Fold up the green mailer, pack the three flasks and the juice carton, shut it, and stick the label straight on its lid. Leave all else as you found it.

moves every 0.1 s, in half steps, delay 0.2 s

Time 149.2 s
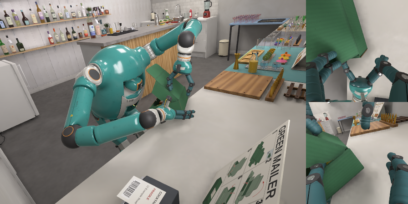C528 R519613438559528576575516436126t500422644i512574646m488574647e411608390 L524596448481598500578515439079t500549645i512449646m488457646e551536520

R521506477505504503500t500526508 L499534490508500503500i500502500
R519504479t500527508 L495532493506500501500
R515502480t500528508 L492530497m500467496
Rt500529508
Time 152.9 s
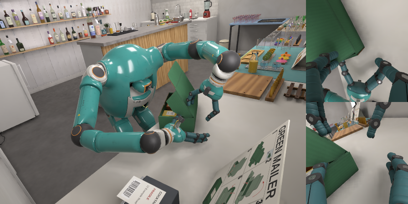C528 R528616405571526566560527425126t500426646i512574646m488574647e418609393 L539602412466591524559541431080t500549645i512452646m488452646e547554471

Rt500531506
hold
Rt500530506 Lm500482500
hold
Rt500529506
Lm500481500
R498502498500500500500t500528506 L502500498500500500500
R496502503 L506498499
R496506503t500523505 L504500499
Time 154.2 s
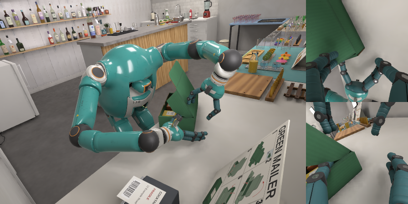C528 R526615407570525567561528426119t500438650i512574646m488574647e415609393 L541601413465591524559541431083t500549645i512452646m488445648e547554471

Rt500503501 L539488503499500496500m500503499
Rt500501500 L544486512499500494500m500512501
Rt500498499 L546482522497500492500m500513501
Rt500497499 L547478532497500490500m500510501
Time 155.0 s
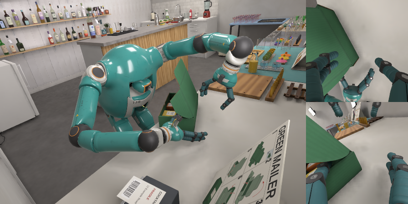C528 R526615406571526566560529425123t500433648i512574646m488574647e415609393 L557595420473594522562535430080t500549645i512452646m488451646e557548479

R482488472t500495498 L535472576497500492500
R480486462 L532476582499500492500
R478478457 L528482585499500492500
R480478462t500499500 L520490566499500494500e528480571
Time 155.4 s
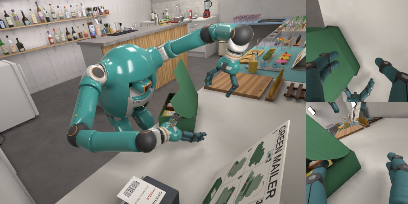C528 R524614403571526566560527425126t500427646i512574646m488574647e414608393 L565589434479596520564530429080t500549645i512452646m488452647e569540495

R490490483 L509494531499500496500
R497498496
hold
hold
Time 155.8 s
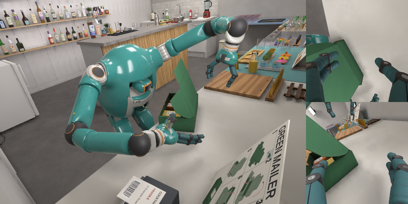C528 R520610396571526566560527425126t500425645i512574646m488574647e413605392 L569586448483597519566525429080t500549645i512452646m488452647e575536510

R493486509481496493500 L514496516482522503500t500496500i500506500m500505500
R484470518464492487500 L527490533462544503500
R483464525457490484500 L532488542456552502500i500506500m500505500
R483464525455488484500e475468492 L532490538455552498500t500497500m500505500
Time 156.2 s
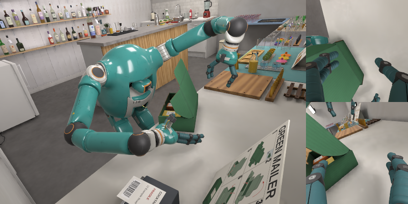C528 R520609397570528565562522424126t500425646i512574646m488574647e412605392 L570585448484597515561522424078t500548645i512453646m488453647e577536513

R483464523456488486500e476460489 L531490536457550494500
R481464523458486488500 L531490536456550490500t500501500m500501500
R481462525458484488500 L532490538458550486500t500496500i500504500m500503500
R481460525458484490500 L532490538457550484500t500497500i500501500m500501500
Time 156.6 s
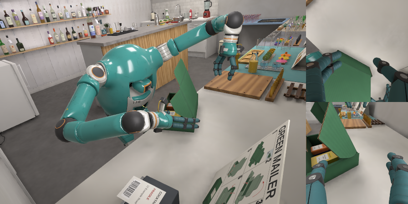C528 R516601402569541559568489428126t500425646i512574646m488574647e407597390 L577583456486598487526491404068t500544645i512458646m488459647e583539536

R481464523458482490500 L531490536459550480500t500496500i500503500m500503500
R481464523458480490500 L531490536458548476500t500499500i500499500m500499500
R481464523458480492500 L531492536458546474500m500499500
R483464523458480492500 L532492538459544469500t500501500
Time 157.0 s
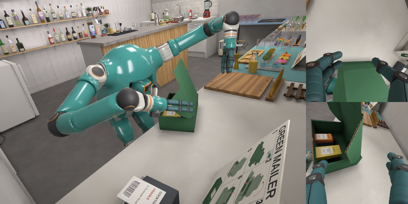C528 R511593407566554552574461445126t500425646i512574646m488574647e404590388 L584581464489591461486460410064t500541645i512460646m488460647e583545558

R485466522460478492500 L531490536459542466500
R485470520464478491500 L529492532463538467500
R490482512477486495500 L519496521477522479500
hold
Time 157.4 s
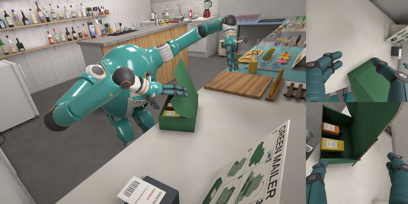C528 R507586412563565543577443473126t500425646i512574646m488574647e404583387 L591578472492577437447443437064t500541645i512460646m488460647e577549578

L500502498500502498500
hold
hold
hold
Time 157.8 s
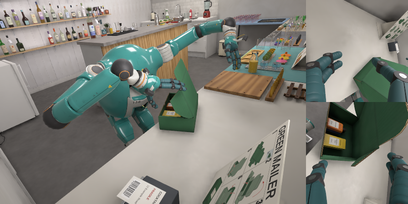C528 R506584414562568540577439484126t500425646i512574646m488574647e405581387 L594577474492571430436443449065t500542645i512460646m488460647e573550584

hold
B499498501
B497493503
B495486507
B493479510
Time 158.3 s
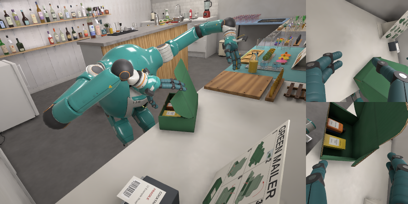C528 R506584414562568540578439484126t500425646i512574646m488574647e404581387 L594578474492571430436443449065t500542645i512460646m488460647e573550583

B491473512
B490469514
B489468515
R500500500 B489469514
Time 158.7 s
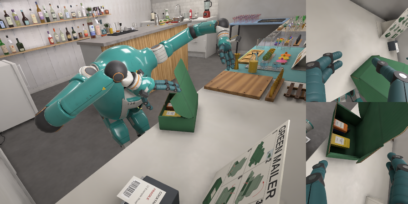C528 R498584412560568543578439487126t500425646i512574646m488574647e398581380 L583578475495571430438443446065t500542645i512460646m488460647e559550584

B491471513
B492475511
B494481509
B496488506
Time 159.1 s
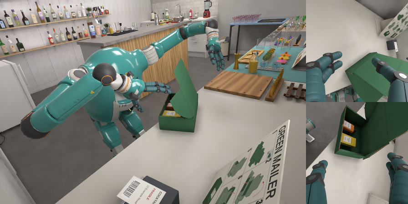C528 R490584409558568545578439490126t500425646i512574646m488574647e391581373 L572577476498571430440443444065t500542645i512460646m488460647e543550583

hold
hold
hold
hold
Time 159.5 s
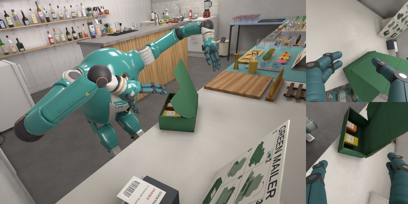C528 R488584408558568546579439491126t500425646i512574646m488574647e389581372 L569577476499571430441443443065t500542645i512460646m488460647e539550583

hold
R494500531477484495500
R493500566454466492500
R497502577447460494500
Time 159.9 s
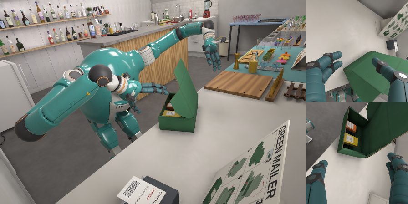C528 R488584409558568545578438493126t500425646i512574646m488574647e390581372 L570578476499571430441443443065t500542645i512460646m488460647e540550583

R501508575447458494500
R502516572447458496500
R505522574447460498500
R503530576447458499500
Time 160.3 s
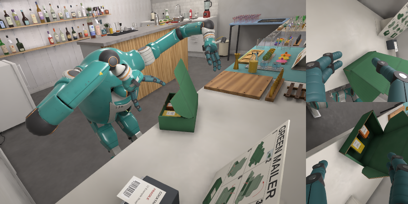C528 R487586425550581531569442542126t500425646i512574646m488574647e401576372 L570578476499571430441443443065t500542645i512460646m488460647e540550583

R503538576447456499500
R503546574450454503500
R501554575454454507500
R505560576457452510500
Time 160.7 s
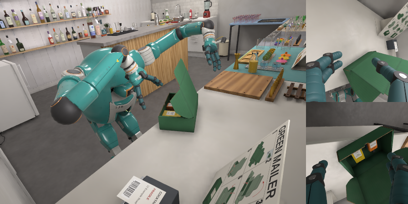C528 R488593441543590511548467581126t500425646i512574646m488574647e422569376 L570578476499571430441443443065t500542645i512460646m488460647e540550583

R506558570461454512500
R504536544477472507500
R500512514492490503500
hold
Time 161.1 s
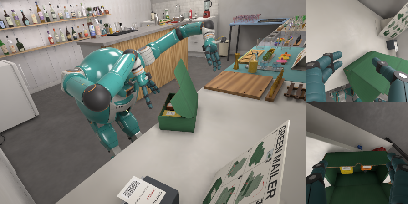C528 R489606456535593495518498598126t500425646i512574646m488574647e444567388 L570578476499571430441443443065t500542645i512460646m488460647e540550583

hold
R506536499
R512572498500498500500
R516572496
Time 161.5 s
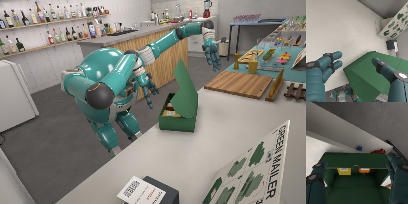C528 R489607456535593494517500599126t500425646i512574646m488574647e447566390 L570578476499571430441443443065t500542645i512460646m488460647e540550583

R521550495
R528526498502506500500
R531508502502512500500
R533500505500516500500
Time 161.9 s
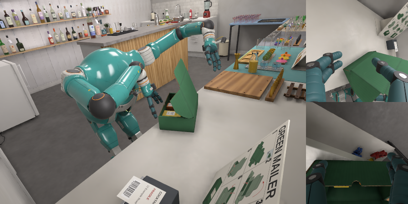C528 R493621456534594495516500599126t500425646i512574646m488574647e447576390 L570578476499571430441443443065t500542645i512460646m488460647e540550583

R533498505500518500500
R533500505500520500500
R533500505500522500500
R533498503500520500500
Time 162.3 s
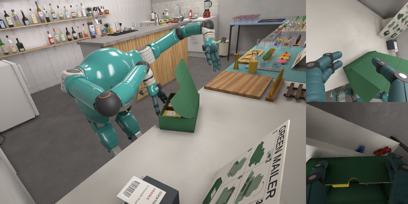C528 R501621457533594490531499595126t500425646i512574646m488574647e452576395 L570578476499571430441443443065t500542645i512460646m488460647e540550583

R533498501500520498500
R533500501500520498500
R532500499500520500500
R530500498500518500500
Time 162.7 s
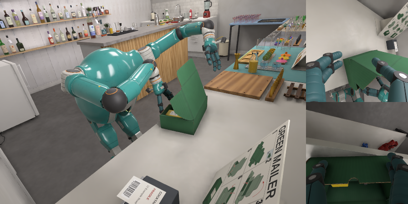C528 R507621457532594486543499590126t500425646i512574646m488574647e456576399 L570578476499571430441443443065t500542645i512460646m488460647e540550583

R524500499500516500500
R514500500500510500500m500499499
hold
hold
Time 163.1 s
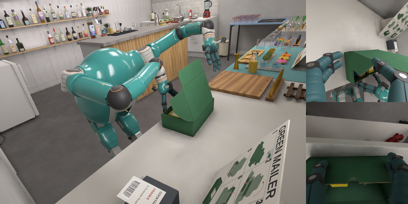C528 R513621457529594482554499584126t500425646i512574646m488574647e460576403 L570578476499571430441443443065t500542645i512460646m488460647e540550583

hold
R492500503t500504500i500495500m500494500
R487500508t500512500i500488500m500486501
R484500512i500488500m500487501
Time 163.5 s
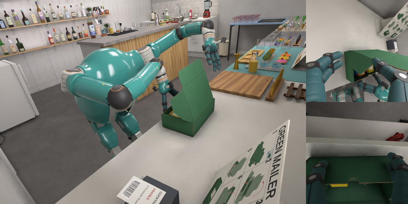C528 R513621457529594482555499584126t500425646i512574646m488573646e460576403 L570578476499571430441443443065t500542645i512460646m488460647e540550583

R484498512t500510499i500489499m500488500e502492502
R487486508t500507500i500489500m500488500e500470498
R491474505t500506500i500488500m500489500e500454500
R493468505t500506500i500487500m500488500e500458502
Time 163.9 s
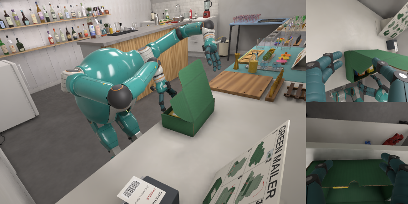C528 R509620459529594482555499584099t500440646i512557646m488555647e460573403 L570578476499571430441443443065t500542645i512460646m488460647e540550583

R492468503t500507500i500488500m500488500
R496466503t500508500i500488500m500488500
R500462500t500509500i500490500m500495500e498466502
R502462500t500509500i500495500m500495500e494448501
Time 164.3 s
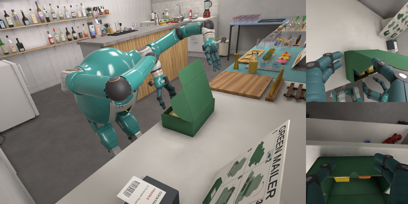C528 R508613460529594482555499584079t500446646i512544646m488543647e460567404 L570578476499571430441443443065t500542645i512460646m488460647e540550583

R506464499t500509500i500496500m500496500e494456501
R520478495502500502500t500509500
R533492491503500504500t500500499i500497500m500497500
R537500491503502506500t500507499i500492499m500492499
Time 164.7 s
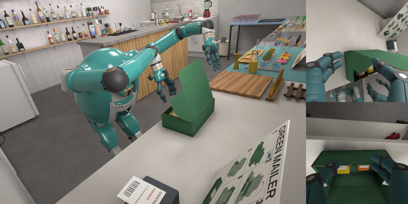C528 R510605460529594482555499584060t500459646i512536647m488536647e459558404 L570577476499571430441443443065t500542645i512460646m488460647e540549583

R537500491503502506500t500502500i500499500m500499500
R539504490503500504500t500510499i500495499m500495499
R539506490503500504500t500502500i500504500m500504500
R539506488503500504500
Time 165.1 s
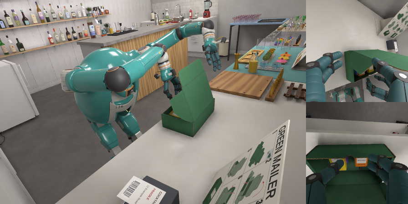C528 R517605458525595484556499583052t500463645i512532646m488532646e461558406 L570578476499571430441443443065t500542645i512460646m488460647e540549583

R537506491503500504500i500504501
R523504495
hold
hold
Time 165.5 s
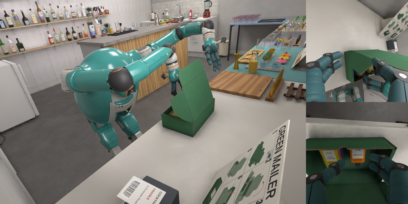C528 R525606456522597486556499583053t500465645i512535646m488535646e463560409 L570578476499571430441443443065t500542645i512460646m488460647e540549583

hold
R509524495500504500500
R517546490500506500500
R517552490500504500500
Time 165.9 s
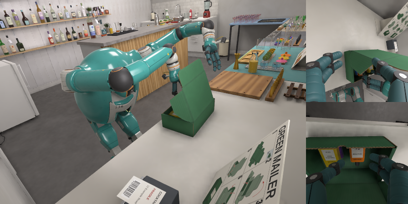C528 R526607456523596486556499583053t500465645i512535647m488535646e463560409 L570578476499571430441443443065t500542645i512460646m488460647e540549583

R513548492500502500500
R507544495
R504540497
R502538500
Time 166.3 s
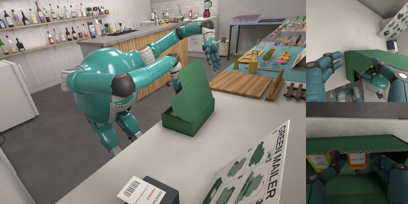C528 R529618454521597485558499581053t500465645i512535647m488535646e464566410 L570578476499571430441443443065t500542645i512460646m488460647e540549583

R502536500
R502522500
hold
hold
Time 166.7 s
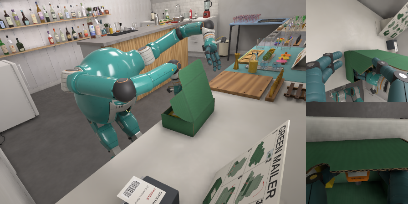C528 R530626454522597486558499581053t500465645i512535647m488535646e464572410 L570578476499571430441443443065t500542645i512460646m488460647e540549583

Rt500504500i500496500m500496500
Rt500505500i500495500m500495500
hold
Rt500505500i500495500m500500501
Rt500501500i500495500m500501500
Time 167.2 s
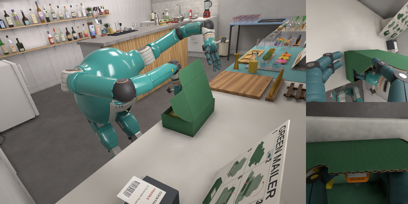C528 R530626454522597486558499581049t500467645i512534646m488533646e464572410 L570578476499571430441443443065t500542645i512460646m488460647e540549583

Rt500499500
Rt500502500i500498500m500498500
Rt500507498i500495499m500494499
Rt500511498i500492499m500491499
Rt500511497i500491498m500491498
Ri500490498m500491498
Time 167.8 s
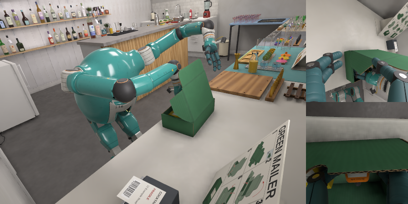C528 R530626454522597486558498581044t500471645i512532646m488532647e464572410 L570578476499571430441443443065t500542645i512460646m488460647e540549583

hold
Rt500510498
Ri500491499
R500502498
R507502495
R515502492e505492507
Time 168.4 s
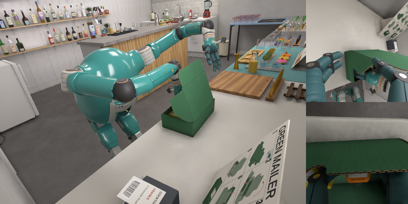C528 R530626454522597486558499581043t500471645i512532646m488531646e464572410 L570578476499571430441443443065t500542645i512460646m488460647e540549583

R519502491
R519502491
R521502491
R519502491
